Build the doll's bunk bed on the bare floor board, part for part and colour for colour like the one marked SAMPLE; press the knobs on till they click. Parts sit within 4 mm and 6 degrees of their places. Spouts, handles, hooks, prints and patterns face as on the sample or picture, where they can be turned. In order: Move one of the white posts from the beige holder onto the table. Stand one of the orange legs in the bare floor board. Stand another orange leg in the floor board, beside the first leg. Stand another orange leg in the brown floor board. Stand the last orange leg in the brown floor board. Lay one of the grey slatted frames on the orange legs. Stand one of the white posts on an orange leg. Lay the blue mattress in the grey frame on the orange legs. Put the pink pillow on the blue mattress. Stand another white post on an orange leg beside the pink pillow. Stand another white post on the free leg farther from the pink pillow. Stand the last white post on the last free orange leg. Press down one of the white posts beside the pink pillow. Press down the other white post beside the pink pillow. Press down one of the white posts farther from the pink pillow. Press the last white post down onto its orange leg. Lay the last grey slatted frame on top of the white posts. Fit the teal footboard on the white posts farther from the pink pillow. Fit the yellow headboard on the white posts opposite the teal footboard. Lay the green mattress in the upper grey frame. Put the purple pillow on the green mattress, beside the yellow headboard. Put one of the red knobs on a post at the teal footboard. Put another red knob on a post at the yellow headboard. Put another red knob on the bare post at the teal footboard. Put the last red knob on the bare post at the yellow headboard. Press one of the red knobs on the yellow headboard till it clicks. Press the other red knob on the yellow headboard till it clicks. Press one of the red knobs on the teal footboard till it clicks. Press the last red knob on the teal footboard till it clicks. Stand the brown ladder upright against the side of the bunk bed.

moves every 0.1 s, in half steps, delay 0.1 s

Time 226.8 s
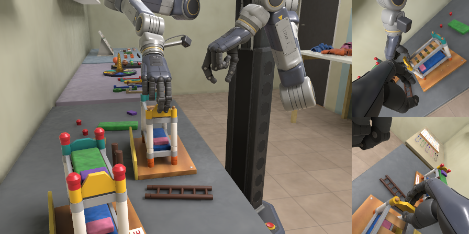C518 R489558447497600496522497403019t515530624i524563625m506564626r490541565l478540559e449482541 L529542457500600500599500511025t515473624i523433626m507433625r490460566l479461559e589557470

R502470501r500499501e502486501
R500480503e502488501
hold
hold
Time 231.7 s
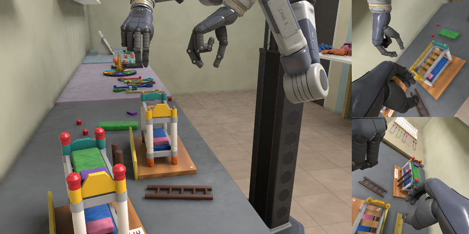C518 R477531455496600497495497400033t515523625i524571625m506571626r490540566l479539559e465463560 L519531444500600500599500485025t515473624i523433626m507433625r490460566l479461559e586543443

R464554585501496498500 L473548421499488502500e532492493
R462556589500496497500 L471552417499488502500
R461556591501496498500e490542584 L471552414499488502500
R462556589501496498500e497538580 L470552413499488502500
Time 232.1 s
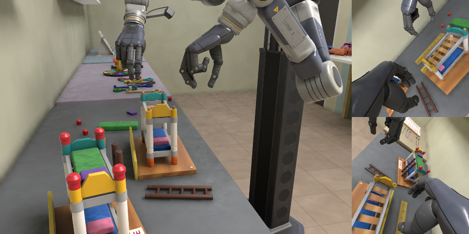C518 R468543473497600497497497400067t515506625i524588625m506588626r490540566l479539559e462470578 L513542426500600500600500493025t515473624i523433626m507433625r490460566l479461559e591542442

R464556588501496498500e503542582 L471552411497488500500
R465556589501496498500e508548579 L473552413499490502500e481494486
R462556589501496498500e515552577 L473550418499490502500
R462556589501496498500e521556574 L473544424499490502500
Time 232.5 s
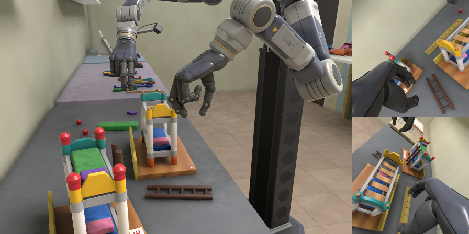C518 R461554490498600498499498400068t515505624i524588625m506588626r490540566l479539559e463477591 L507552409500600500600500500025t515473624i523433626m507433625r490460566l479461559e589541440

R462556589501496498500e526558568 L479532442497492500500
R462558589501496498500e530554563 L486522464499494502500
R464556588502496501500 L493508483
R464556588503496500500
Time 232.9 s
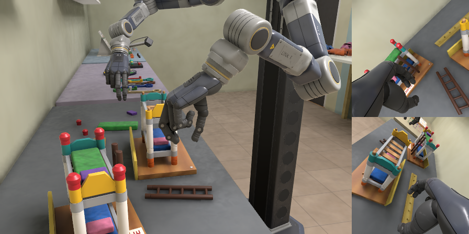C518 R451568512499600499502499400068t515505624i524588625m506588626r490540566l479539559e471492610 L503561395500600500600500506025t515473624i523433626m507433625r490460566l479461559e586538436

R464556588501496498500
R464558585501496498500e535550530
R469564569502496501500e525544514
R479568548502496501500e518544500
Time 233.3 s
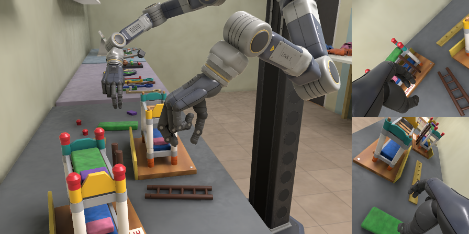C518 R444579528500600499505499400068t515505624i524588625m506588626r490540566l479539559e477501616 L502560395500600500600500506025t515473624i523433626m507433625r490460566l479461559e586538436

R491560526e512540489
R498546509e506528487
R502524501 L503500500
hold
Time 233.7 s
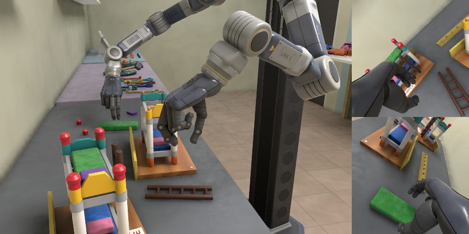C518 R441593535500600500507500400068t515505624i524588625m506588626r490540566l479539559e481510615 L502561395500600500600500506025t515473624i523433626m507433625r490460566l479461559e586538436

R502498501
hold
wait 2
R501498498
hold
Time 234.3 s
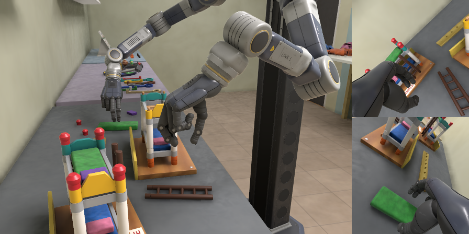C518 R441593535500600500506500400068t515505624i524588625m506588626r490540566l479539559e480510615 L502561395500600500600500506025t515473624i523433626m507433625r490460566l479461559e586538436

R501498498
hold
hold
hold
R502508501
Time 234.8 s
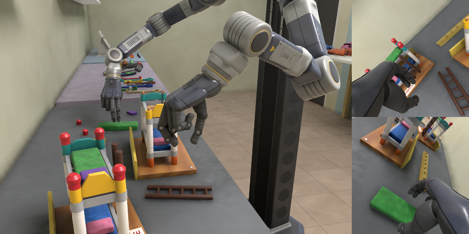C518 R441593534500600500506500400068t515505624i524588625m506588626r490540566l479539559e480510615 L502561395500600500600500506025t515473624i523433626m507433625r490460566l479461559e586538436

R503520500500502500500
R503526500
R503526500500502500500
R502522501
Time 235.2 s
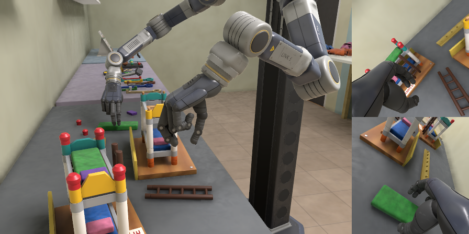C518 R441597534500600500505500400068t515505624i524588625m506588626r490540566l479539559e481512614 L502561395500600500600500506025t515473624i523433626m507433625r490460566l479461559e586538436

R502518501
R502510501
hold
hold
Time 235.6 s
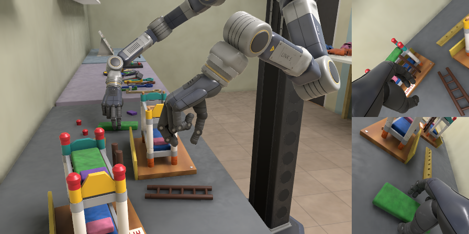C518 R441601534500600500505500400068t515505624i524588625m506588626r490540566l479539559e482515612 L502561395500600500600500506025t515473624i523433626m507433625r490460566l479461559e586538436

Rt500504500i500495500m500496500
Rt500505500i500494500m500495500
Rm500495500
Rt500504500i500495500m500495500
Rt500504500i500495500m500495500
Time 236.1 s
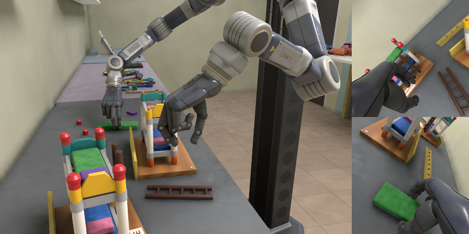C518 R441601534500600500505500400058t515510624i524582625m506583626r490540566l479539559e482515613 L502561395500600500600500506025t515473624i523433626m507433625r490460566l479461559e586538436

Rt500504500i500495500m500494500
Rt500504500i500495500m500494500
Rt500501500i500499500m500499499
Rt501506500i500499500m500498499r500500499l500500499
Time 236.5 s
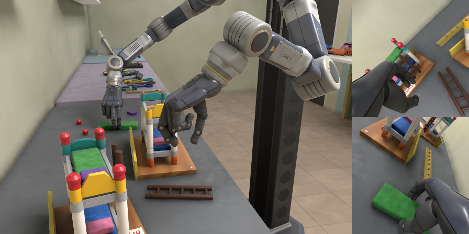C518 R441601534500600500505500400052t515511625i524578625m506578626r490540566l479539559e482515613 L502561395500600500600500506025t515473624i523433626m507433625r490460566l479461559e586538436

Rt501511499i500497500m500497499r500500497l500500497
R503496500t501513499i500495500m500495499
R503482500t500511499r500500497
R500462500t500512499i499492499m500492499r500500497l501501498e489472509
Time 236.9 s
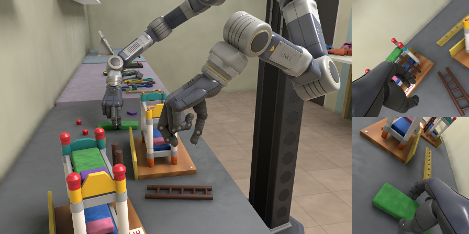C518 R442599534500600500505500400051t515513624i524579626m507579625r490540563l479540557e482514613 L502561395500600500600500506025t515473624i523433626m507433625r490460566l479461559e586538436

R503434497500502500500l501501498e486452519
R508412491500506500500i499493499r500500497l501501498e486442525
R514400483500512500500r500500497l500500498e486430525
R519398475500516500500e483422517
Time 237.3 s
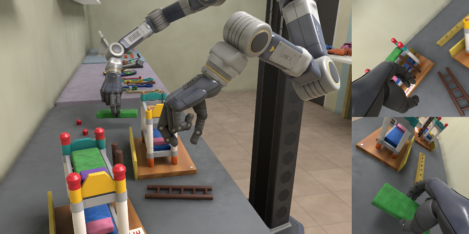C518 R443582532500600500500500400050t515512625i524578625m507578626r490540560l479541554e479501618 L502561395500600500600500506025t515473624i523433626m507433625r490460566l479461559e586538436

R526402464500524500500r500501497l500500498e479412506
R532410454500530500500e475406492
R536424449498532499500e470398471
R539436446500534497500m499494498r500501499l500501498e472406459
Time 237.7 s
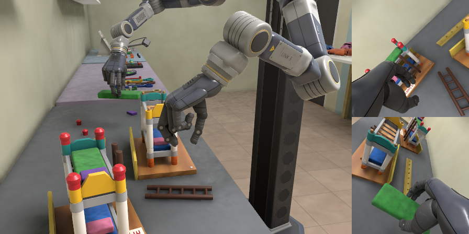C518 R449563523499600500480500402050t515512625i524578625m507578626r490541557l479541552e474480617 L502561395500600500600500506025t515473624i523433626m507433625r490460566l479461559e586538436

R540446448500534497500e479446460
R540456448498534499500e483498467
R537462448498536499500m500494499r499501499e482524469
R537464445500538500500 Le497500497
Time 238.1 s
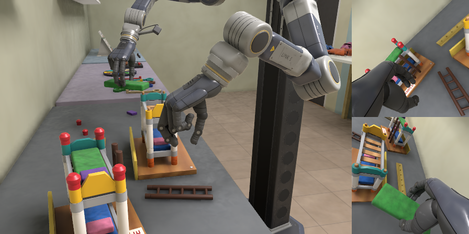C518 R457553511501600500457501410050t515512625i523578625m506578625r490542557l478541551e469475609 L502560395500600500600500506025t515473624i523433626m507433625r490460566l479461559e586538437

R537466442500538500500
R538466441499538502500
R540466442499538502500e475506412
R541468443500538500500e477498401
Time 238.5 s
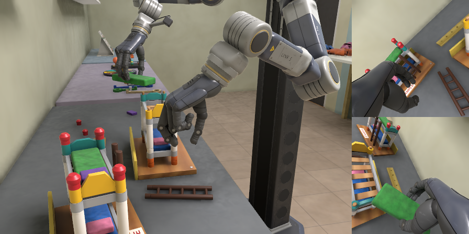C518 R465545498500600500433500426050t515512625i524578625m506578625r490542556l478542551e464479594 L502561395500600500600500506025t515473624i523433626m507433625r490460566l479461559e586538436

R540468445500538500500e484498396
R540470445500538500500e491498391
R540474445500538500500e499498388
R538480443500538500500e508500390
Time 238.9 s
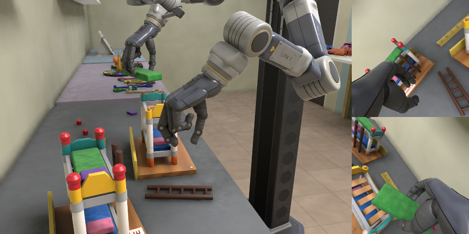C518 R473540487500600500417500445050t515512625i524578625m506578625r490542556l478542551e462479577 L502561395500600500600500506025t515473624i523433626m507433625r490460566l479461559e586538436

R540492445500536500500e519502389
R539506446500536500500
R535526454500532500500
R529546464500524500500
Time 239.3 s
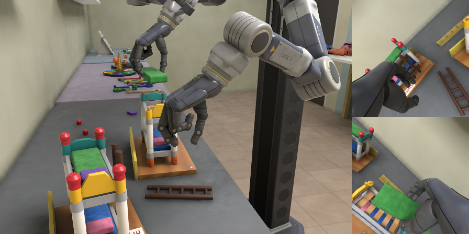C518 R482541473500600500404500472050t515512625i524578625m506578625r490542556l478542551e467481548 L502561395500600500600500506025t515473624i523433626m507433625r490460566l479461559e586538436

R518558476499516502500
R512564486499510502500e518532470
R507560495500506500500e513526482
R503548500e509522489
